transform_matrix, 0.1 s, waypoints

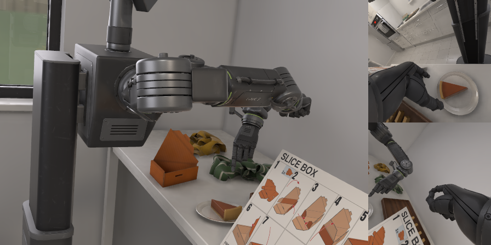R 400 -307 1216, 38 32 -87, 67 55 50, 0, tips 28 66 80, 24 92 102, 5 34 53, -8 32 49, -19 32 46. L 426 -48 1027, 2 10 -99, 69 72 9, 43, tips 13 -2 105, 13 -79 107, 5 -36 62, -8 -33 55, -18 -33 49. Base. Camera -319 -1285 1469, 40 89 -23, 92 -39 10
right matrix: -0.637 0.668 0.385 0.400 0.771 0.551 0.320 -0.307 0.002 0.500 -0.866 1.216; gripper: 0.000; thumb: 0.028 0.066 0.080; index: 0.024 0.092 0.102; middle: 0.005 0.034 0.053; ring: -0.008 0.032 0.049; little: -0.019 0.032 0.046
left matrix: -0.722 0.692 0.023 0.426 0.690 0.716 0.104 -0.048 0.055 0.091 -0.994 1.027; gripper: 0.043; thumb: 0.013 -0.002 0.105; index: 0.013 -0.079 0.107; middle: 0.005 -0.036 0.062; ring: -0.008 -0.033 0.055; little: -0.018 -0.033 0.049
base: 0.000 0.000 0.000

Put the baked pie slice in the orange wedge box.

right matrix: -0.637 0.668 0.386 0.400 0.771 0.551 0.320 -0.307 0.001 0.501 -0.865 1.216; thumb: 0.027 0.066 0.080
left matrix: -0.555 0.831 0.044 0.421 0.830 0.549 0.097 -0.051 0.057 0.090 -0.994 1.018; gripper: 0.046; thumb: 0.012 0.002 0.104; index: 0.013 -0.084 0.106; middle: 0.005 -0.036 0.063; ring: -0.008 -0.033 0.056; little: -0.018 -0.032 0.050
base: 0.000 -0.001 -0.001
